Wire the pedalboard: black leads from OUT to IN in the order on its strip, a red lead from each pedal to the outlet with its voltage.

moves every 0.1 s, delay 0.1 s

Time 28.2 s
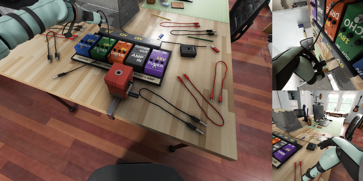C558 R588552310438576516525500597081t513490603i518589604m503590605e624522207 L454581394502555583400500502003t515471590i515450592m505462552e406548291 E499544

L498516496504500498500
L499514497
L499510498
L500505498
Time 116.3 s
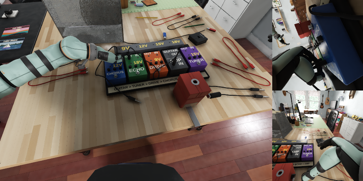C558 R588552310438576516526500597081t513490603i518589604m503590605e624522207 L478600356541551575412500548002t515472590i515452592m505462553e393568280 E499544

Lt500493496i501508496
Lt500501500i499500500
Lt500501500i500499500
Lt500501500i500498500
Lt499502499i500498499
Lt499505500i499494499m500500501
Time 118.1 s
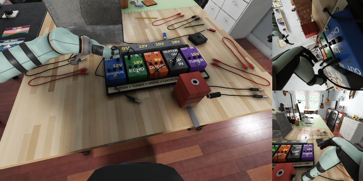C557 R588552310438576516525500597081t513490603i518589604m503590605e624522207 L475588352541551576412500548014t514479590i514442592m505464562e388560278 E499544

L491468485
L489473481
L491481483
L494488487
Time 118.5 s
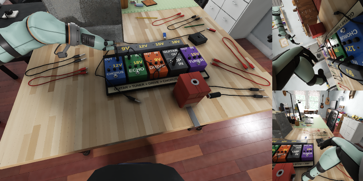C557 R588552310438576516525500597081t513490603i518589604m503590605e624522207 L471573345541551576412500548014t514479590i514442592m505464562e381551273 E499544

L497494493
hold
hold
hold
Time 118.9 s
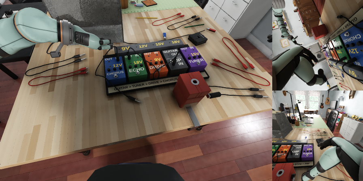C557 R588552310438576516525500597081t513490603i518589604m503590605e624522207 L470572343541551575412500548014t514479590i514442592m505464562e380550272 E499544

hold
L502498497499501499500e502497502
L508498494497501497500e503496504
L515497490493502495500e505496506
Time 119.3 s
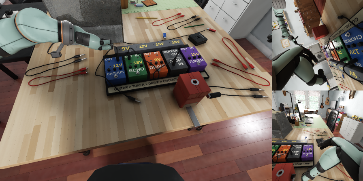C557 R588552310438576516525500597081t513490603i518589604m503590605e624522207 L471572342542552574413502549014t514479590i514442592m505464562e380549272 E499544

L522496485489503492500e507494508
L527494481486503490500e509490509
L531494477482502490500e511488511
L532494476478501489500e513485512
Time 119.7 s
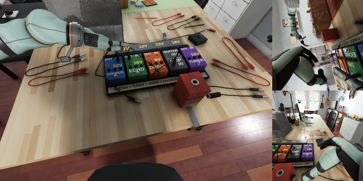C557 R588552310438576516525500597081t513490603i518589604m503590605e624522207 L482571335552559562416521549014t514479590i514442592m505464562e383546275 E499544

L531496476475499490500e515483513
L529498477472496492500e516480512
L525501479469493494500e517477511
L520505482468489497500e518473509
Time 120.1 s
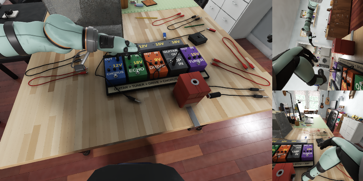C557 R588552310438576516525500597081t513490603i518589604m503590605e624522207 L496570324558572538419549531014t514479590i514442592m505464562e389537280 E499544

L514510486468485500500e518472507
L506514490468483503500e518472505
L498519494469480507500e517472503
Re500498502 L491520496471478509500e517470500
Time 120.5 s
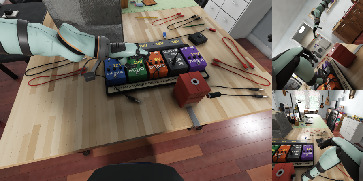C557 R588552310438576516525500597081t513490603i518589604m503590605e624522207 L500578318548587510415549479014t514479590i514442592m505464562e398522283 E499544

L484520497474477510500
L479520498477477512500
L477516498481478512500e516473495
L477514497484480511500e513478495
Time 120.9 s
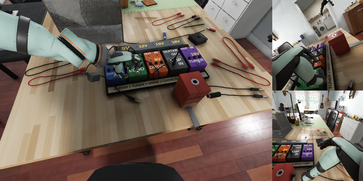C558 R588552310438576516526500597081t513490603i518589604m503590605e624521207 L493586317535594493423524442014t514479590i514442592m505464562e403513282 E499544

L478511496486483509500e511482495
L481507496490487507500
L486504497493491505500
L493501498496495503500
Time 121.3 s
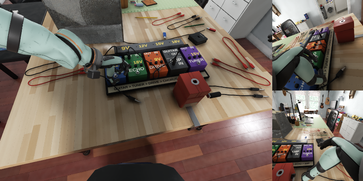C558 R588552310438576516525500597081t513490603i518589604m503590605e624521207 L484591316526595482437503422014t514479590i514442592m505464562e406505279 E499544

hold
hold
L499500499
hold
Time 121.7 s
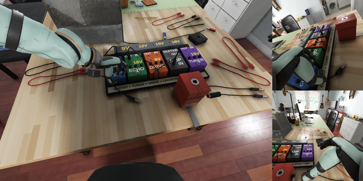C558 R588552310438576516525500597081t513490603i518589604m503590605e624521207 L483591316525595481439500420014t514479590i514442592m505464562e409502278 E499544

hold
L500503498
L500507498
L499512498500499500500
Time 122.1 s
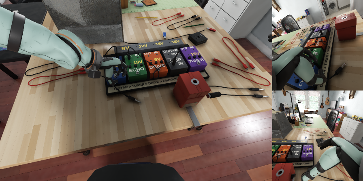C558 R588552310438576516525500597081t513490603i518589604m503590605e624521207 L483593316525595481439500421014t514479590i514442592m505464562e407505280 E499544

L498515499
L498512499
L499507499
L500503498
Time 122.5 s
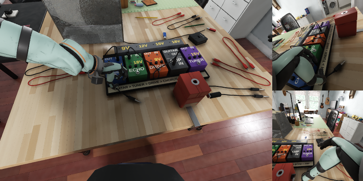C558 R588552310438576516525500597081t513490603i518589604m503590605e624521207 L483599316525595481440499420014t514479590i514442592m505464562e403513282 E499544

hold
L499499499
hold
L500500499
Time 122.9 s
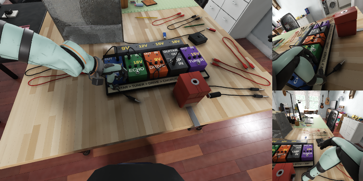C558 R588552310438576516525500597081t513490603i518589604m503590605e624521207 L483599316525595481440500420014t514479590i514442592m505464562e403514282 E499544

L502503497
L504507495
L507512492501500500500
L511517490501499500500
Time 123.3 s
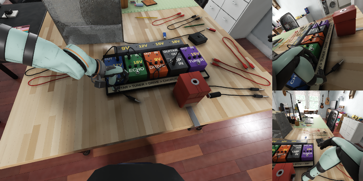C558 R588552310438576516525500597081t513490603i518589604m503590605e624521207 L485603314524595481440500420014t514479590i514442592m505464562e402520284 E499544

L512520490501499500500
L512520490501499500500
L509518492501499500500
L506516494
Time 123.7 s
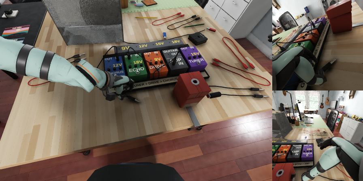C558 R588552310438576516525500597081t513490603i518589604m503590605e624521207 L490612310524595483441500419014t514479590i514442592m505464562e403532289 E499544

L503513496
L501510498
L500507499
L499504499
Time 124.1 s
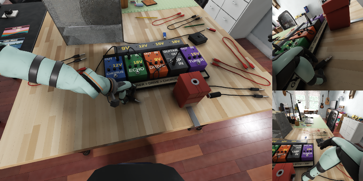C558 R588552310438576516525500597081t513490603i518589604m503590605e624521207 L491618310524595483441500419014t514479590i514442592m505464562e403538290 E499544

L499501499
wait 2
Lt500497500i500503500
Lt501495500i501505500
Li501505500
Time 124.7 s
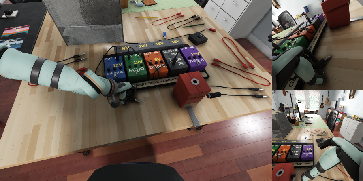C558 R588552310438576516525500597081t513490603i518589604m503590605e624521207 L491618310524595483441500419013t514479590i514443592m505464562e403539290 E499544

Li501505500
Li500505500
Lt500498500i500505500
Lt500500499i501503499
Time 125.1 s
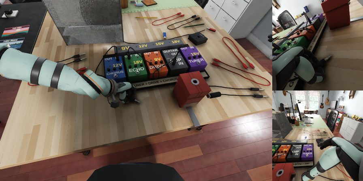C558 R588552310438576516525500597081t513490603i518589604m503590605e624521207 L491618310524595483441500419006t515474591i515449592m505464562e403539290 E499544

Lt500494496i501507495m500500498
Lt501488493i502512492m500500497
Lt501487493
L499498499t502486494i501513493m500500497
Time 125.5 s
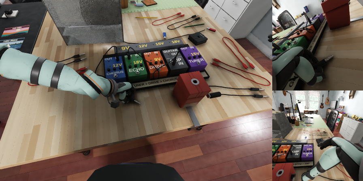C558 R588552310438576516525500597081t513490603i518589604m503590605e624521207 L491618310524595483441500419003t515473589i517452591m505463560e403539290 E499544

L499496499
L499492499t504487495m500500497
L499485499i500513492
L500476499e504476498
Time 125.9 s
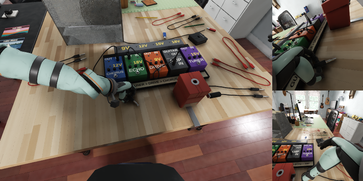C558 R588552310438576516525500597081t513490603i518589604m503590605e624521207 L491616310524595483441500419002t514472589i517452591m505463557e403536289 E499544

L500466498m500500498
L499459499
L499455499
L500453498m500499498
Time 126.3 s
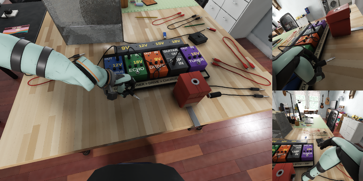C558 R588552310438576516525500597081t513490603i518589604m503590605e624521207 L491603310524596483441501419002t514472589i516452591m505463555e403524287 E499544

L500455498
L499459499
L499469499e506473486
L499481499e505482491
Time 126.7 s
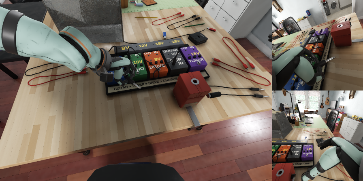C558 R588552310438576516525500597081t513490603i518589604m503590605e624521207 L491582310525595483441501419002t514472589i516452591m505462553e405504278 E499544

L499491499
hold
hold
hold
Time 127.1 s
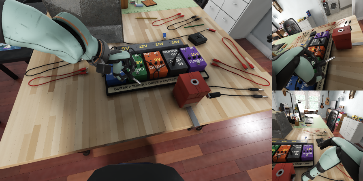C557 R588552310438576516525500597081t513490603i518589604m503590605e624521208 L491580310524595483441501419002t514472589i516452591m505462553e405502277 E499544

Lt504487494
hold
hold
L499500498
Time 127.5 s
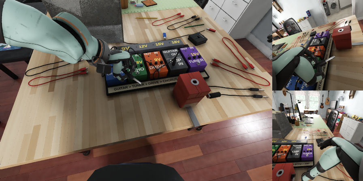C557 R588552310438576516525500597081t513490603i518589604m503590605e624521207 L491580310524595483441500419002t515472589i516452591m505462553e405502277 E499544

hold
hold
L499498500
L501498502502501501500
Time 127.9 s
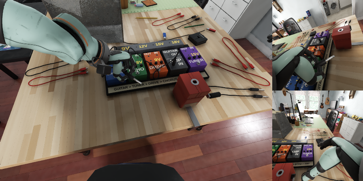C557 R588552310438576516525500597081t513490603i518589604m503590605e624521207 L491580310524595483441500419003t515472589i516452591m505462553e405502277 E499544

L503497504504502503500
L505496510508504505500
L507495516511507507500
L509494520514509509500
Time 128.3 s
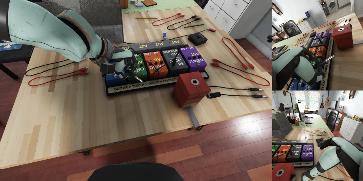C557 R588552310438576516525500597081t513490603i518589604m503590605e624521207 L493579314518598490437504422003t515472589i516452591m505462553e410501278 E499544

L510493523517510510500
L511493524518511510500
L511493525518511510500
L511494525518510510500
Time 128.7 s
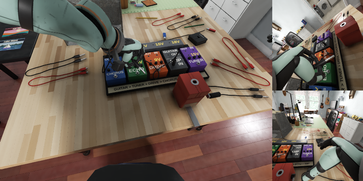C557 R588552310438576516526500597081t513490603i518589604m503590605e624521207 L497577324505599510426510433003t516472589i516452591m505462553e416500281 E499544

L511494525518510511500
L511494525518511511500
L511494524518511510500
L510494524518511510500
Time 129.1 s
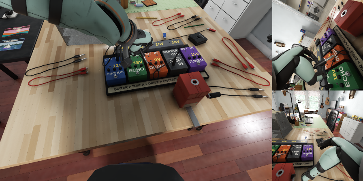C557 R588552310438576516526500597081t513490603i518589604m503590605e624521207 L502575336492593536414512450003t516472589i516452591m505462553e425501284 E499544

L510494525518511511500e517507507
L510495525518511511500e518508507
L510495525517510510500
L510495525517510510500
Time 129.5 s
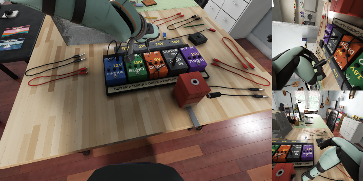C558 R588552310438576516526500597081t513490603i518589604m503590605e624521207 L507573348486578561405508469003t516472589i516452591m505462553e432503286 E499544

L509497524517511510500
L507502520515509508500
L506507516512507507500
L503511510508505505500
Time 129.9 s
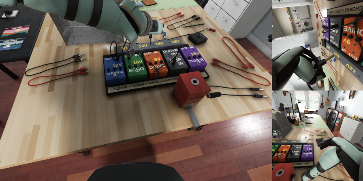C558 R588552310438576516526500597081t513490603i518589604m503590605e623521207 L511572360487559580401500484003t516472589i516452591m505462553e437510290 E499544

L501513505505503502500
L500511501
L499508499
L499503499
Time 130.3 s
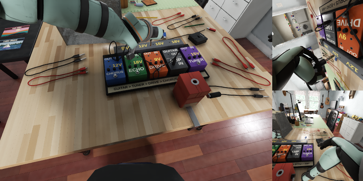C558 R588552310438576516525500597081t513490603i518589604m503590605e623521207 L512578363489551585401496489003t516472589i516452591m505462553e437518293 E499544

hold
hold
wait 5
L498501499500500501500i502514491
L497506498500500502500
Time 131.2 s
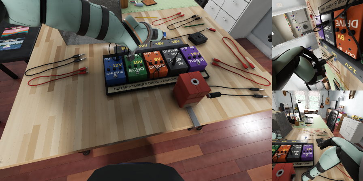C558 R588552310438576516525500597081t513490603i518589604m503590605e623521207 L512579363489551585401496489003t516472589i516452591m505462553e437518294 E499544

L496512498500500502500
L496515498500500502500
L497516498500500502500e504510503
L498514498e504510503
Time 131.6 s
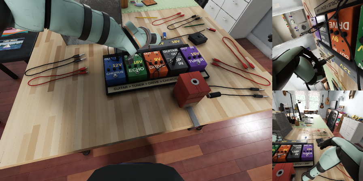C558 R588552310438576516525500597081t513490603i518589604m503590605e623521207 L511584363487551585401493489003t516472589i516452591m505462553e437521295 E499544

L498509498e503507502
L499506499e502507502
hold
hold
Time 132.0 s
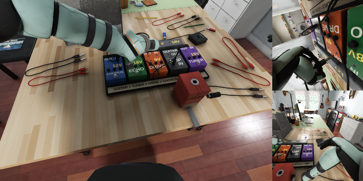C558 R587552310438576516525500597081t513490603i518589604m503590605e623521207 L511590363487551585401492489003t516472589i516452591m505462553e438524296 E499544

L499498498
hold
hold
L500501499499500501500
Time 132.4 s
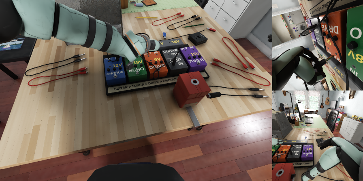C558 R588552310438576516525500597081t513490603i518589604m503590605e623521207 L511590363487551585401492489003t516472589i516452591m505462553e438524296 E499544

L500504499499500502500
L501504500
L501503502
L501502503500500500500
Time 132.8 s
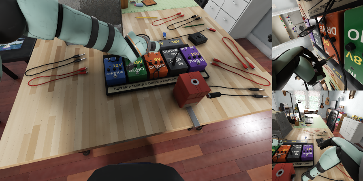C558 R588552310438576516525500597081t513490603i518589604m503590605e623521207 L512591363486551585401490489003t516472589i516452591m505462553e440525296 E499544

L502502503
L501502500
L499502497
L498502497
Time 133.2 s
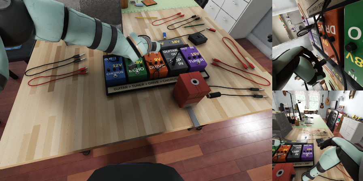C558 R587552310438576516525500597081t513490603i518589604m503590605e623521207 L512593364486552585401490489003t516472589i516452591m505462553e441527296 E499544

L498502497
L499501497
hold
hold
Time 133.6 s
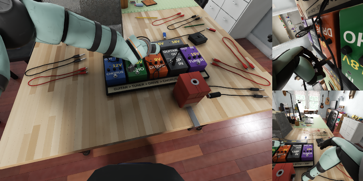C558 R587552310438576516525500597081t513490603i518589604m503590605e623521207 L512595364486551585401490489003t516472589i516452591m505462553e441528296 E499544

hold
L499502499t503480490i505519485
L499506499t503477486i505522480
L499508498t503476486i506523480
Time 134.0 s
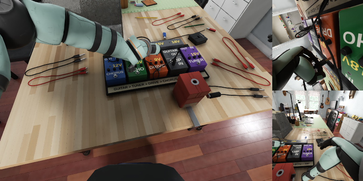C558 R587552310438576516525500597081t513490603i518589604m503590605e623521207 L512596364486551585401490489002t516472589i515452591m505462553e441529297 E499544

L499510498
L499510499
L498510499
L498511499
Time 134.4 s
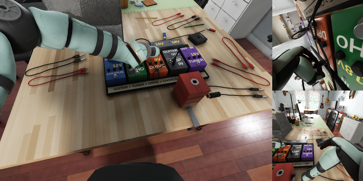C557 R587552310438576516525500597081t513490603i518589604m503590605e623521208 L512598364486551585401490489002t515471589i515452591m505462553e441532298 E499544

L498510499
L498508499
L497507499
Lt504476484i506524481
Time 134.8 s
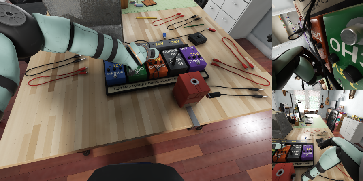C557 R587552310438576517525500597081t513490603i518589604m503590605e623521208 L512601365486551585401491489002t515471589i515452591m505462553e440534298 E499544

hold
hold
L499504499
L499502498
L499500498
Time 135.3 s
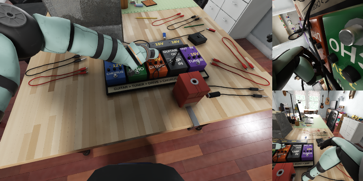C557 R587552311438576516525500597081t513490603i518589604m503590605e624521208 L512601365486551585401491489001t514471589i515451592m505462553e440534298 E499544

L499498498
L499497498
L499497498
L499497498
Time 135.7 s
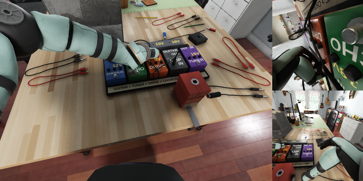C558 R588552310438576516526500597081t513490603i518589604m503590605e623521207 L512600364486552584401491489001t515471589i515451592m505462553e440533297 E499544

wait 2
Lt501487493i503514492
Lt499500500i500501500
Lt500501500i500499500
Lt500501499i500499499
Lt500501499i500499499
